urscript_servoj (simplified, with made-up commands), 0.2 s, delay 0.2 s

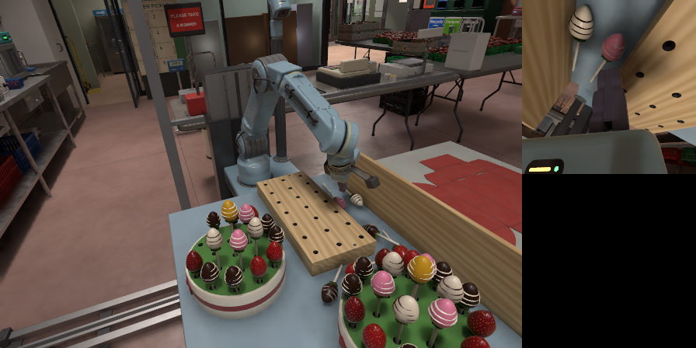R joints -1 32 6 83 -11 92 121, 571 109 103, -23 30 -93, 51 -78 -37, 0. Torso joints 350. Base. Camera 1153 -314 556, -83 26 -50, 34 94 -7
servoj([-0.0232, 0.5633, 0.1094, 1.4493, -0.1994, 1.6040, 2.1091])
rq_move(255)
set_torso([0.350])
set_base([0.000, 0.000, 0.0000])

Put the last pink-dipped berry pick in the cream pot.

servoj([-0.1669, 0.5000, -0.0518, 1.5668, -0.1695, 1.4639, 2.5909])
rq_move(254)
